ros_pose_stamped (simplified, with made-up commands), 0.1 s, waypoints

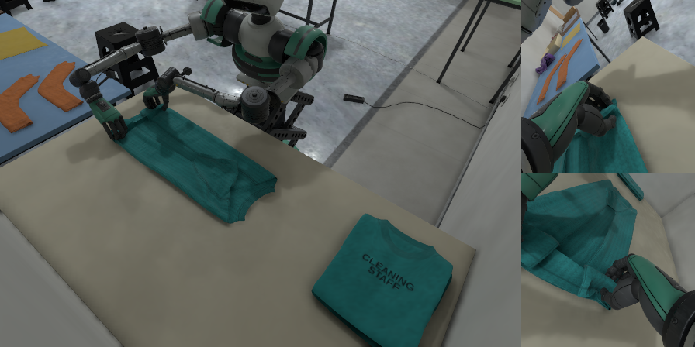R 639 -233 16, 1 2 -100, 0 100 2, 18, tips 16 35 121, 21 67 124, 4 69 124, -12 68 122, -28 70 109. L 435 -229 17, 0 -4 -100, 0 100 -4, 21, tips 16 -33 122, 21 -67 125, 4 -71 124, -12 -67 121, -28 -69 109. Base. Camera 1059 727 852, -54 -38 -75, -61 79 5
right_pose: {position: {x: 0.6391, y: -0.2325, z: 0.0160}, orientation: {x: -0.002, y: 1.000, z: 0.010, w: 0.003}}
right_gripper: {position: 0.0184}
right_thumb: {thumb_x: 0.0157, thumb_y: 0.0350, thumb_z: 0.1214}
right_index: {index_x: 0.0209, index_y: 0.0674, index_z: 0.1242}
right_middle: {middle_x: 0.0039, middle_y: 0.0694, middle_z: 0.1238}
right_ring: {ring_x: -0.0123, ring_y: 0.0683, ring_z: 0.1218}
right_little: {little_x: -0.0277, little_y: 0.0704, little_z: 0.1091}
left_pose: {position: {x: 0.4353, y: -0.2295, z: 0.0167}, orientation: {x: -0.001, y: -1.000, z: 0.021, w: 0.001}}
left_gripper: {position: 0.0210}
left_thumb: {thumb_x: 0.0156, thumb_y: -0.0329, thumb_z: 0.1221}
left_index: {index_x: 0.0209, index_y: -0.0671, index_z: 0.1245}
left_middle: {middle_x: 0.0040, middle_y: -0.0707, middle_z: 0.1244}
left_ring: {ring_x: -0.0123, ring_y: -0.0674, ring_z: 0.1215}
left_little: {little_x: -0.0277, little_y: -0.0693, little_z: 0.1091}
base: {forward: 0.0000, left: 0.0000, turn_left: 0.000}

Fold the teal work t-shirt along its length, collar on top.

right_pose: {position: {x: 0.6395, y: -0.2294, z: 0.0121}, orientation: {x: -0.001, y: 1.000, z: 0.006, w: 0.002}}
right_gripper: {position: 0.0000}
right_thumb: {thumb_x: 0.0180, thumb_y: 0.0557, thumb_z: 0.1135}
right_index: {index_x: 0.0204, index_y: 0.0533, index_z: 0.1204}
right_middle: {middle_x: 0.0039, middle_y: 0.0609, middle_z: 0.1221}
right_ring: {ring_x: -0.0123, ring_y: 0.0646, ring_z: 0.1217}
right_little: {little_x: -0.0278, little_y: 0.0665, little_z: 0.1091}
left_pose: {position: {x: 0.4368, y: -0.2268, z: 0.0127}, orientation: {x: -0.001, y: -1.000, z: 0.019, w: 0.003}}
left_gripper: {position: 0.0000}
left_thumb: {thumb_x: 0.0184, thumb_y: -0.0563, thumb_z: 0.1138}
left_index: {index_x: 0.0204, index_y: -0.0520, index_z: 0.1207}
left_middle: {middle_x: 0.0040, middle_y: -0.0614, middle_z: 0.1229}
left_ring: {ring_x: -0.0123, ring_y: -0.0632, ring_z: 0.1215}
left_little: {little_x: -0.0277, little_y: -0.0651, little_z: 0.1091}
base: {forward: -0.0002, left: 0.0000, turn_left: 0.000}
